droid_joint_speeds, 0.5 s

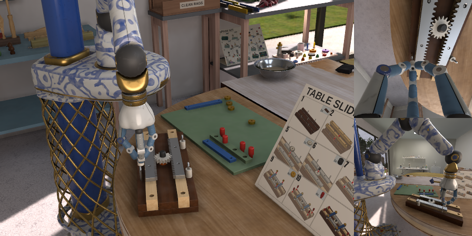R joints 50 48 0 86 1 47 -59, 399 -410 878, 0 1 -100, 99 14 0, 11, tips 0 -14 146, 11 6 146, -12 6 146. Torso joints 570. Base. Camera 937 -1207 1426, -43 80 -42, 89 45 -4

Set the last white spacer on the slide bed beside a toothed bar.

[0.01, 0.02, 0.00, -0.03, 0.00, 0.01, -0.02, 1.00, 0.000, 0.000, 0.000, 0.000, 0.000, 0.000, 0.000, 0.000, 0.000, 0.000, 0.000, 0.000, 0.000]
